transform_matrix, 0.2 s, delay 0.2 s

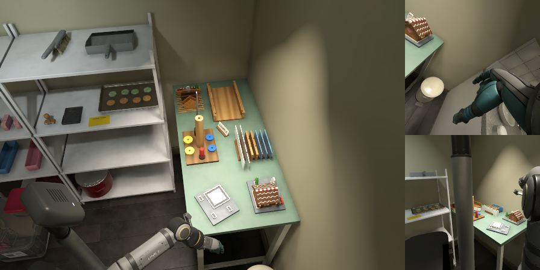R 376 275 1126, 0 0 -100, 100 2 0, 52, tips 13 -5 104, 13 83 105, 5 37 63. Base. Camera 423 -94 2243, -12 63 -77, 98 18 -1
matrix: -0.019 1.000 0.002 0.376 1.000 0.019 -0.003 0.275 -0.003 0.002 -1.000 1.126; gripper: 0.052; thumb: 0.013 -0.005 0.104; index: 0.013 0.083 0.105; middle: 0.005 0.037 0.063
base: 0.000 0.000 0.000

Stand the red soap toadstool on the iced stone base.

matrix: -0.308 0.952 0.003 0.373 0.952 0.308 -0.004 0.284 -0.005 0.001 -1.000 1.152; gripper: 0.025; thumb: 0.013 0.014 0.105; index: 0.013 0.063 0.105; middle: 0.005 0.037 0.062
